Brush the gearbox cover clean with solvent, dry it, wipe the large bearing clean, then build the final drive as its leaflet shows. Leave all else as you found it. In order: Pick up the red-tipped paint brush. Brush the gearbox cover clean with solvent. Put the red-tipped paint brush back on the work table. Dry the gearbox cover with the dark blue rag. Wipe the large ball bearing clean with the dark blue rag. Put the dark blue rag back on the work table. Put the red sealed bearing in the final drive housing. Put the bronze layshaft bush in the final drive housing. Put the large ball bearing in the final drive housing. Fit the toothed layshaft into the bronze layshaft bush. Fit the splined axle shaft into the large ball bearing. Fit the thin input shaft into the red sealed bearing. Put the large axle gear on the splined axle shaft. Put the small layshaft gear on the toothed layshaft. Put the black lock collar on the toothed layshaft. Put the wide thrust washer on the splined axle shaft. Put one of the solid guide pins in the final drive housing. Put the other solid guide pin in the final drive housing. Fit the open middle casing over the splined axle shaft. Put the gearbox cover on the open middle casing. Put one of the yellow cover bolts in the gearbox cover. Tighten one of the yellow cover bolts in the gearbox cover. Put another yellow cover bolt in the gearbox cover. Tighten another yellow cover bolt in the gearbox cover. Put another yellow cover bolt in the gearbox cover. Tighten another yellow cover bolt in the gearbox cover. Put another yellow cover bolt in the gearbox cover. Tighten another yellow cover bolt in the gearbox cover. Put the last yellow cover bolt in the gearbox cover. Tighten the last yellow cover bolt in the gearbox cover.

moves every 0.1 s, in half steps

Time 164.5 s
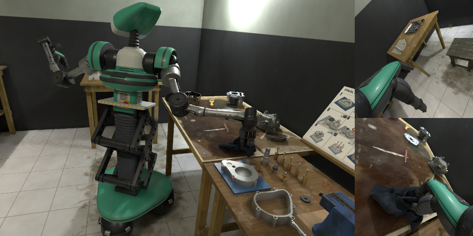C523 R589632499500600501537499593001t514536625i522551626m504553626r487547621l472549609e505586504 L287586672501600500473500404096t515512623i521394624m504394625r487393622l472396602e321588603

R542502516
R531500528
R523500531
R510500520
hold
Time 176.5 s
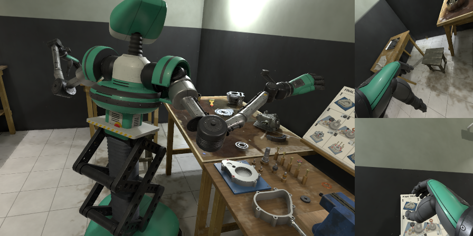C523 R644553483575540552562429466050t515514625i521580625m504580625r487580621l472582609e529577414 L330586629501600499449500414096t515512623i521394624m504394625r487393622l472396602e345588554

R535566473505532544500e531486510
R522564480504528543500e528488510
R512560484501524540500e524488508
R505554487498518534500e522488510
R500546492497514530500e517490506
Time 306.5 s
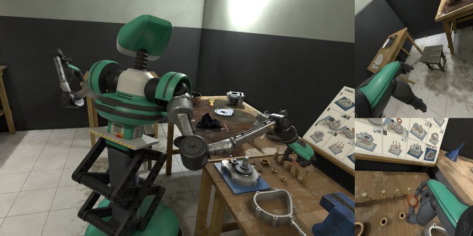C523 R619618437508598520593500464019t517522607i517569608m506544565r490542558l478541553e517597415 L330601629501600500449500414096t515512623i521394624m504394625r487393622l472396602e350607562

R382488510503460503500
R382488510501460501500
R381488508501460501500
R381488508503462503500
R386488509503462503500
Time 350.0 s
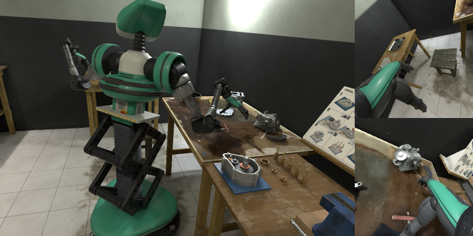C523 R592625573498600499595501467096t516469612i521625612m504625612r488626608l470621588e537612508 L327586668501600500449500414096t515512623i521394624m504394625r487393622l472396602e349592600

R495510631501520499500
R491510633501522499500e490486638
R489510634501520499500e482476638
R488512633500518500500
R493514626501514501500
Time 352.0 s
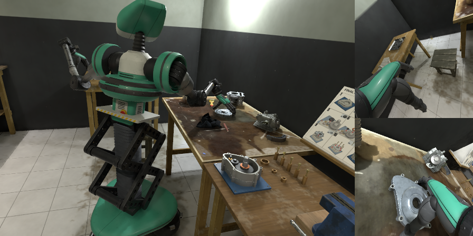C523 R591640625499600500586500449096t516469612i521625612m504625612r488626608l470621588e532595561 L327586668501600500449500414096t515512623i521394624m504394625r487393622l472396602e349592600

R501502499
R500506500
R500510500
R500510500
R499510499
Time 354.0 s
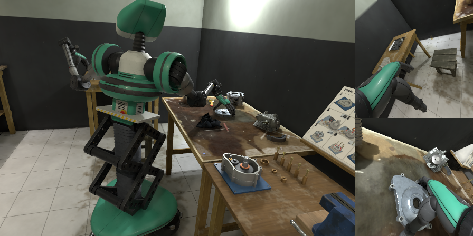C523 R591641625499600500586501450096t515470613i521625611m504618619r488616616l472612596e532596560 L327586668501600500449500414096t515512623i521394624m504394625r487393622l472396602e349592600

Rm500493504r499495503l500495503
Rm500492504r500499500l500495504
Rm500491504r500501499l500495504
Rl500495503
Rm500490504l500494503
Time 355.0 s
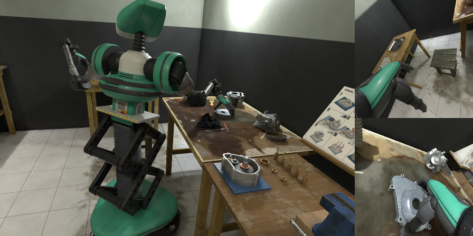C523 R591640625500600500586500450096t515479618i520615616m504615622r487614617l472610598e532596561 L327586668501600500449500414096t515512623i521394624m504394625r487393622l472396602e349592600

Rt501528507i500489504m500480504r500495502l500498502
Rt500528506i501491504m500478504l500497503
R500500500i501490505m500477505
R500494500t499527506i501491504r500494502
R500484500
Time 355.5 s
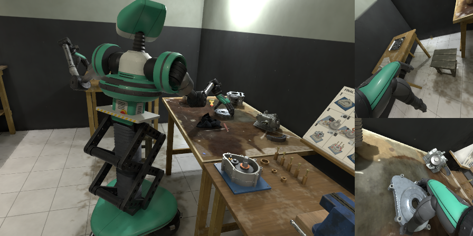C523 R591640625499600500586500450096t517480619i520613618m504614623r487612618l472607600e532596560 L327586668501600500449500414096t515512623i521394624m504394625r487393622l472396602e349592600

R500476500t497527506i502492503m500479503
R500478500
hold
Rt496528506
hold
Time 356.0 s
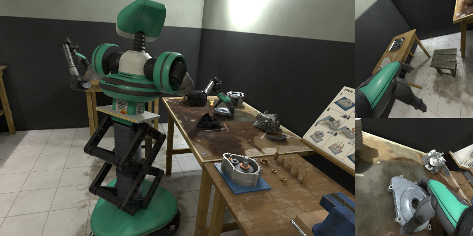C523 R591637625499600500586501450096t516480619i520613618m504614623r487612618l472607600e533596560 L327586668501600500449500414096t515512623i521394624m504394625r487393622l472396602e349592600

R500494500
R500480500
R500462497t495527506i502493502m500479503
R499444484500494500500
R497434467500488500500
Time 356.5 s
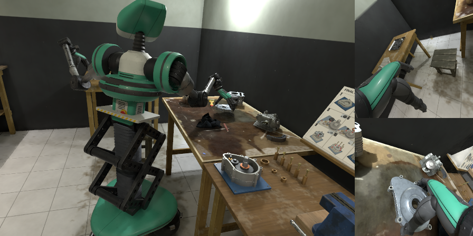C523 R591628623499600500588501452096t514479619i520613618m504613623r488612618l472607600e534596560 L327586668501600500449500414096t515512623i521394624m504394625r487393622l472396602e349592600

R496448439500476500500
R491472413501466499500t497527506i502494502r500494502
R489488399501460499500
R491490398501458501500e513548377
R491490398500458500500
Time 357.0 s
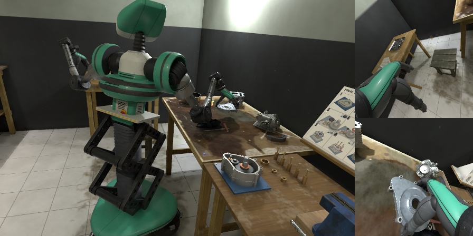C523 R589622600499600502598501483096t514479619i521613618m504614623r488613618l472607600e537609535 L327586668501600500449500414096t515512623i521394624m504394625r487393622l472396602e349592600

R491490398500458500500
R489490396501460499500
R490490393501460499500
R490490390500460500500
R490488388501460501500t498526506i502495502m499478503r500493503
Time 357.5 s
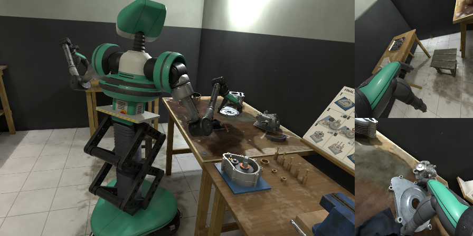C523 R586619573498600503598501520096t514479619i521613618m504614623r488613618l472607600e533614502 L327586668501600500449500414096t515512623i521394624m504394625r487393622l472396602e349592600

R487488382500460500500
R486488378500460500500
R489486375501462499500r500491503
R489488375500464500500
R489488375500468500500
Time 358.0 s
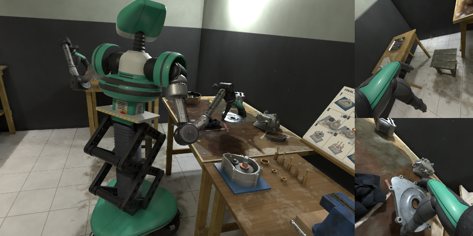C523 R582616540497600503585500553096t515479619i521613618m504613623r487612619l472607601e514611476 L327586668501600500449500414096t515512623i521394624m504394625r487393622l472396602e349592600

R489488375501468501500
R489488375501470501500
R488490373499472501500
R489490375499474501500
R489490375500476503500
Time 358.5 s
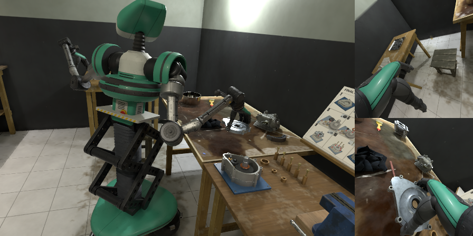C523 R579613508497600504568500574096t515479619i521613618m504613623r487612619l472607601e497606466 L327586668501600500449500414096t515512623i521394624m504394625r487393622l472396602e349592600

R489490375500478503500t497525505i502496501r500490503
R489490375500480503500
R489490375500482503500
R488492376500484503500e490458463
R488492376500486503500e491450457
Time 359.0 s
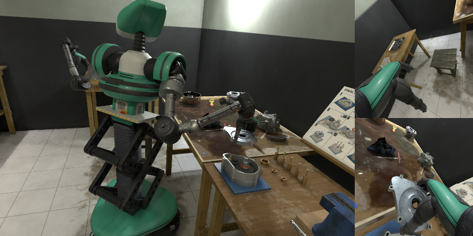C523 R576610475495600503554500584096t515480619i521613617m504614623r487612619l472607601e493599459 L328586668501600500449500414096t515512623i521394624m504394625r487393622l472396602e349592600

R489490378500488503500t497524505m500477503e499452463
R490490390500490503500e499446463
R491490403499490501500e500444465
R491494416499492501500
R493496433500494500500t496523505m500476503r500489503
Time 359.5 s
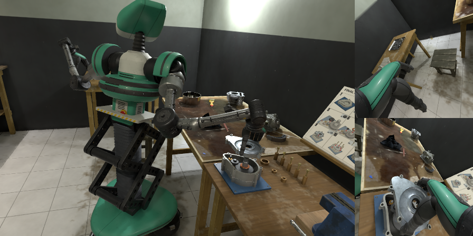C523 R573608449494600503546500589096t515480619i521613617m504614623r487612619l472607601e493586450 L327586668501600500449500414096t515512623i521394624m504394625r487393622l472396602e349592600

R495504453500496500500
R497512470
R498510486499498501500
hold
Rt495523505r501489503
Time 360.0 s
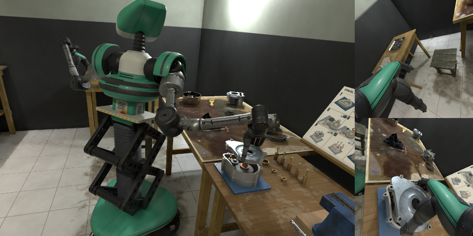C523 R572610443494600503544500590096t515480619i521613618m504614623r487612619l472607601e495584449 L327586668501600500449500414096t515512623i521394624m504394625r487393622l472396602e349592600

hold
R500500500
R497506503500502500500
R494514503500504497500
R494518503
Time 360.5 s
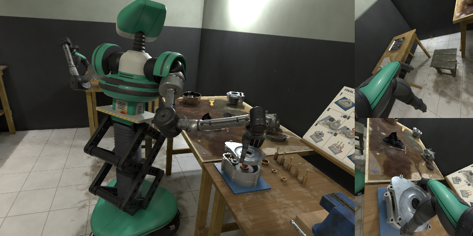C523 R572613443495600503546500589096t515480619i521613618m504614623r487612619l472607601e493586450 L327586668501600500449500414096t515512623i521394624m504394625r487393622l472396602e349592600

R499520501499502499500t494522505
R500522500
R500522500
R500518500i503497501
R500514500
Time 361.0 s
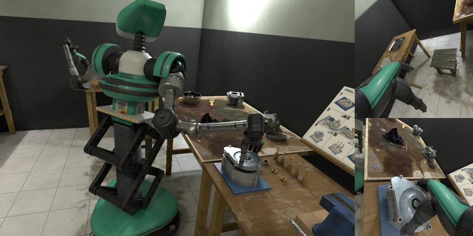C523 R572618443495600502546500589096t514479619i521613618m504613624r487612619l472607601e492588451 L327586668501600500449500414096t515512623i521394624m504394625r487393622l472396602e349592600

hold
hold
hold
R499506501
R497514500
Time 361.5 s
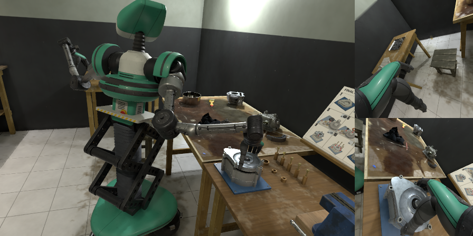C523 R571620443495600502546500589096t514479619i521613618m504613624r488612619l472607601e492588452 L327586668501600500449500414096t515512623i521394624m504394625r487393622l472396602e349592600

R497516500
R500512500t496522505m499476503r500488504
R500506500
hold
hold
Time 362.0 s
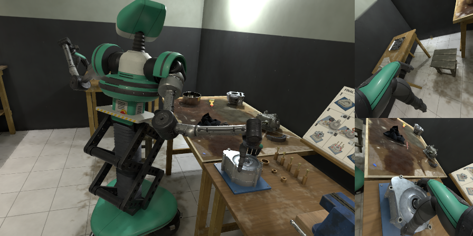C523 R571622443495600503546500589096t514479619i521613618m504613624r487612619l472607601e492589452 L327586668501600500449500414096t515512623i521394624m504394625r487393622l472396602e349592600

Rt497521505i502498501r501487504
hold
hold
hold
Rm500475503r500486504
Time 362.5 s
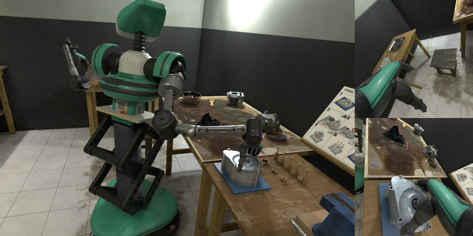C523 R571622443495600503546500589096t514479619i521613618m504613624r487612619l472607601e492589452 L327586668501600500449500414096t515512623i521394624m504394625r487393622l472396602e349592600

hold
hold
hold
hold
hold
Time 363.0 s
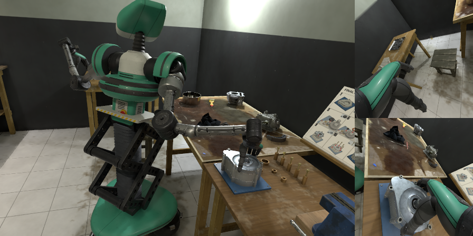C523 R571622443495600503546500589096t514479619i521613618m504613624r487611620l472607601e492589452 L327586668501600500449500414096t515512623i521394624m504394625r487393622l472396602e349592600

hold
hold
hold
hold
hold
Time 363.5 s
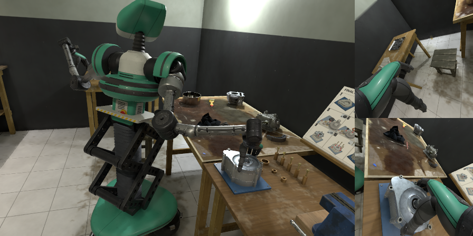C523 R571622443495600503546500589096t514479619i521613618m504613624r487611620l472607601e492589452 L327586668501600500449500414096t515512623i521394624m504394625r487393622l472396602e349592600

hold
Rt498521505i501498501r501486504
hold
hold
R500498500500500500500
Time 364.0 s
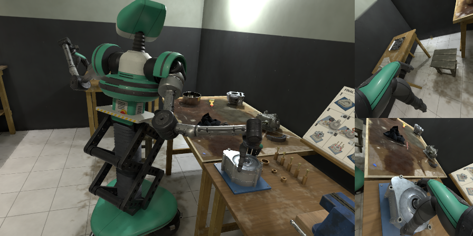C523 R571622443495600503546500589096t515479619i521613618m504613624r487611620l472607601e492589452 L327586668501600500449500414096t515512623i521394624m504394625r487393622l472396602e349592600

hold
hold
hold
hold
R500498500
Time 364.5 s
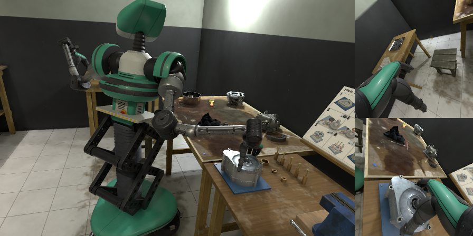C523 R571622443496600503546500589096t516479619i520613618m504613624r486611620l472607601e492589452 L327586668501600500449500414096t515512623i521394624m504394625r487393622l472396602e349592600

hold
Rt495521505m499475503r502486504
hold
Rt497514504i501499500m500485503r502492502
R500500500t499502501i501500500m501498501r500499500
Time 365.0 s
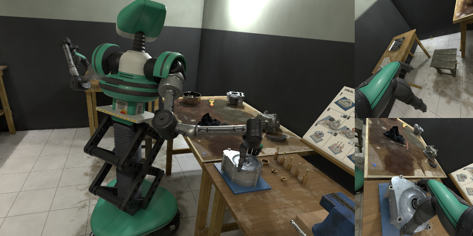C523 R571622443496600503546500589096t516479619i520613618m504613624r487611620l472607601e492589452 L327586668501600500449500414096t515512623i521394624m504394625r487393622l472396602e349592600

Rt500499499i500501499m501501499r500501499l500501499
Rt500499499i500502499m500501499r500501499l500502499
Rt499498498i500502498m500501498r500501499l500503498
Rt502497498i500503498m500502498r500502499l500503498
Rt504493495i500509494m500507494r500510493l500508493
